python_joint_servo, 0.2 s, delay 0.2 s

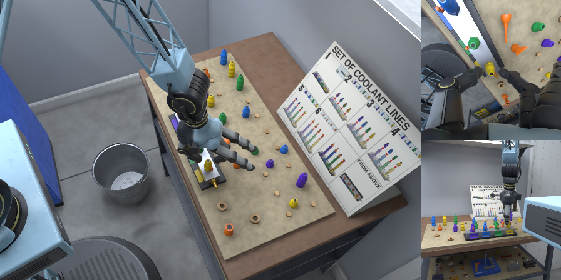R joints -30 36 -33 131 52 17 -5, 568 -15 104, 11 -9 -99, 74 -65 14, 32, tips 0 -29 176, 30 125 157, 0 27 178, -30 124 157. Torso joints 582. Base. Camera 298 -450 957, 30 47 -83, 84 -54 0
arm.servo_j([-0.518, 0.633, -0.576, 2.287, 0.903, 0.301, -0.091])
arm.gripper.move(0.032)
arm.move_thumb(0.000, -0.029, 0.176)
arm.move_index(0.030, 0.125, 0.157)
arm.move_middle(0.000, 0.027, 0.178)
arm.move_ring(-0.030, 0.124, 0.157)
torso.move(0.582)
base.move(0.000, 0.000, 0.000)

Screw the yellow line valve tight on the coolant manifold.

arm.servo_j([-0.254, 0.565, -0.315, 2.306, 0.773, 0.209, -0.559])
arm.gripper.move(0.033)
arm.move_thumb(0.000, -0.029, 0.175)
